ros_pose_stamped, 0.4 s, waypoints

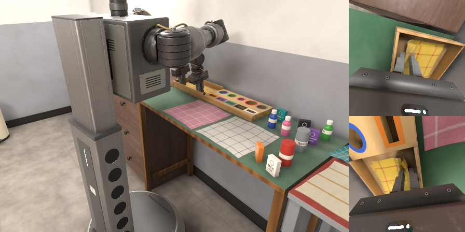R 580 45 28, 21 -3 -98, -97 15 -21, 14. L 605 213 29, 21 -3 -98, 97 -14 21, 14. Base. Camera -485 -829 547, 62 64 -44, 71 -70 -2
right_pose: {position: {x: 0.5797, y: 0.0449, z: 0.0283}, orientation: {x: -0.649, y: 0.754, z: -0.079, w: 0.068}}
right_gripper: {position: 0.0141}
left_pose: {position: {x: 0.6054, y: 0.2125, z: 0.0294}, orientation: {x: 0.752, y: 0.650, z: 0.070, w: 0.077}}
left_gripper: {position: 0.0141}
base: {forward: 0.0000, left: 0.0000, turn_left: 0.000}

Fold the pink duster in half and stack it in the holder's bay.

right_pose: {position: {x: 0.5794, y: 0.0440, z: 0.0326}, orientation: {x: -0.649, y: 0.754, z: -0.080, w: 0.068}}
left_pose: {position: {x: 0.6053, y: 0.2125, z: 0.0336}, orientation: {x: 0.752, y: 0.650, z: 0.069, w: 0.078}}
base: {forward: 0.0000, left: 0.0000, turn_left: -0.001}
